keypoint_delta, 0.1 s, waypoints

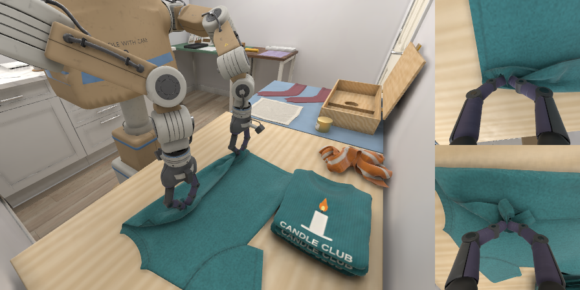R -92 424 345, 0 100 0, 70 0 72, 0, tips 0 -9 143, 0 7 143. L 73 432 581, 0 100 0, -69 0 -72, 0, tips 0 9 143, 0 -8 144. Base. Camera 468, -1 57 82, 100 1 0

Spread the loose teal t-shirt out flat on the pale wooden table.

R500499499500499501500499501t500519489i500471481 L500500500502500503496500496t500480489i500531481 B500500500
